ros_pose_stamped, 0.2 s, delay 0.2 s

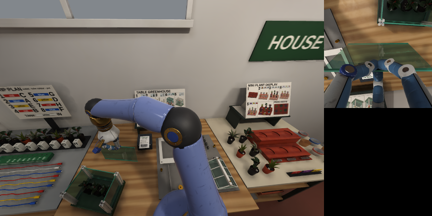R 383 350 318, 2 -2 -100, 66 75 0, 0, tips 0 -6 146, 6 3 146, -9 6 146. Base. Camera 27 143 805, 81 -8 -58, -9 -100 0
pose: {position: {x: 0.3831, y: 0.3499, z: 0.3184}, orientation: {x: 0.353, y: 0.936, z: -0.003, w: 0.014}}
gripper: {position: 0.0000}
thumb: {thumb_x: 0.0000, thumb_y: -0.0062, thumb_z: 0.1461}
index: {index_x: 0.0058, index_y: 0.0032, index_z: 0.1460}
middle: {middle_x: -0.0091, middle_y: 0.0056, middle_z: 0.1462}
base: {forward: 0.0000, left: 0.0000, turn_left: 0.000}

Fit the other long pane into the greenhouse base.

pose: {position: {x: 0.3126, y: 0.4218, z: 0.3322}, orientation: {x: 0.367, y: 0.930, z: -0.003, w: 0.016}}
gripper: {position: 0.0008}
thumb: {thumb_x: 0.0000, thumb_y: 0.0056, thumb_z: 0.1391}
index: {index_x: -0.0093, index_y: -0.0050, index_z: 0.1355}
middle: {middle_x: 0.0071, middle_y: -0.0036, middle_z: 0.1358}
base: {forward: 0.0000, left: -0.0002, turn_left: 0.000}
